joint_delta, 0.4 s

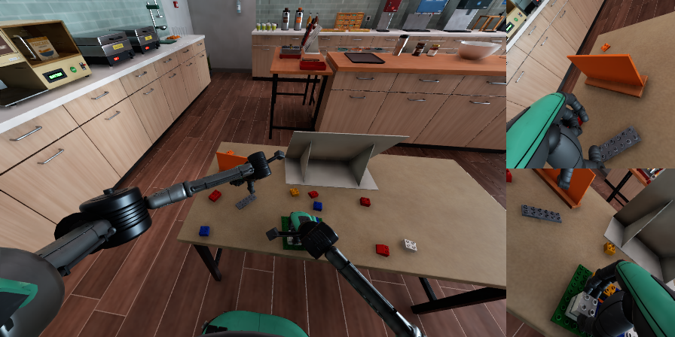R joints 5 27 -39 117 -3 -71 45, 401 -89 773, 0 1 -100, 100 5 0, 29, tips 14 23 124, 23 66 125, 5 67 125, -10 43 56, -22 42 51. L joints 57 20 -72 81 20 -95 101, 549 100 824, -1 -1 -100, -70 -71 1, 24, tips 16 -20 106, 16 -74 108, 6 -44 74, -10 -40 66, -21 -39 59. Torso joints 292. Base. Head 7 40. Camera 118 10 1351, 71 9 -70, 12 -99 -1

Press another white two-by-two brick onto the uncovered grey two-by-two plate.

R501501500499504501498510t500494500i500507500m500507500r500499504l500499503 L471472466415476579527501t500500500i500500500m500500500r500500499l500500500 B500500500
